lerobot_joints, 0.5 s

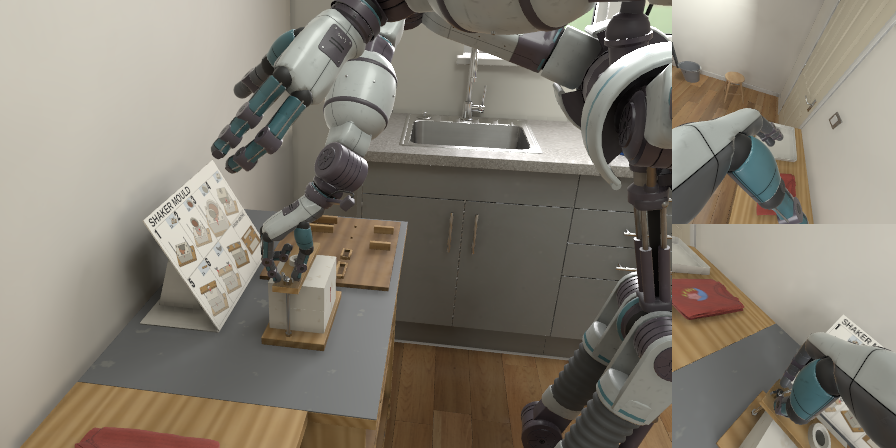R joints 124 9 -137 106 -133 40 -74, 663 100 171, 0 1 -100, 95 32 0, 7, tips 21 38 153, 23 78 155, 9 54 93. L joints 14 119 13 124 -107 80 -12, 600 499 606, 78 -4 -63, 19 -94 30, 119, tips 21 14 152, 30 -130 154, 6 -130 154. Torso joints 541. Base. Camera 345 1180 787, 18 -90 -41, -98 -20 1
{"right_j1.pos": 124.4, "right_j2.pos": 9.5, "right_j3.pos": -136.9, "right_j4.pos": 106.1, "right_j5.pos": -132.5, "right_j6.pos": 40.1, "right_j7.pos": -73.8, "right_grip.pos": 6, "right_thumb_x.pos": 21.2, "right_thumb_y.pos": 38.5, "right_thumb_z.pos": 153.2, "right_index_x.pos": 23.4, "right_index_y.pos": 77.6, "right_index_z.pos": 154.8, "right_middle_x.pos": 8.7, "right_middle_y.pos": 54.1, "right_middle_z.pos": 92.7, "left_j1.pos": 13.5, "left_j2.pos": 119.2, "left_j3.pos": 12.7, "left_j4.pos": 124.3, "left_j5.pos": -106.5, "left_j6.pos": 79.6, "left_j7.pos": -11.8, "left_grip.pos": 100, "left_thumb_x.pos": 21.4, "left_thumb_y.pos": 13.5, "left_thumb_z.pos": 151.9, "left_index_x.pos": 29.9, "left_index_y.pos": -129.6, "left_index_z.pos": 153.6, "left_middle_x.pos": 5.8, "left_middle_y.pos": -130.1, "left_middle_z.pos": 154.5, "t1.pos": 540.8, "forward.pos": 0.0, "left.pos": 0.0, "turn_left.pos": 0.0}

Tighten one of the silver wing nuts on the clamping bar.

{"right_j1.pos": 109.6, "right_j2.pos": 11.2, "right_j3.pos": -117.7, "right_j4.pos": 101.9, "right_j5.pos": -124.1, "right_j6.pos": 79.5, "right_j7.pos": -57.8, "right_grip.pos": 6, "right_thumb_x.pos": 21.2, "right_thumb_y.pos": 38.2, "right_thumb_z.pos": 153.2, "right_index_x.pos": 23.1, "right_index_y.pos": 77.7, "right_index_z.pos": 155.0, "right_middle_x.pos": 8.7, "right_middle_y.pos": 54.1, "right_middle_z.pos": 92.9, "left_j1.pos": 13.4, "left_j2.pos": 119.2, "left_j3.pos": 12.6, "left_j4.pos": 124.3, "left_j5.pos": -106.6, "left_j6.pos": 79.6, "left_j7.pos": -11.8, "left_grip.pos": 100, "left_thumb_x.pos": 21.3, "left_thumb_y.pos": 13.5, "left_thumb_z.pos": 151.9, "left_index_x.pos": 29.9, "left_index_y.pos": -129.5, "left_index_z.pos": 153.6, "left_middle_x.pos": 5.8, "left_middle_y.pos": -130.0, "left_middle_z.pos": 154.5, "t1.pos": 541.5, "forward.pos": 0.1, "left.pos": 0.1, "turn_left.pos": 0.0}
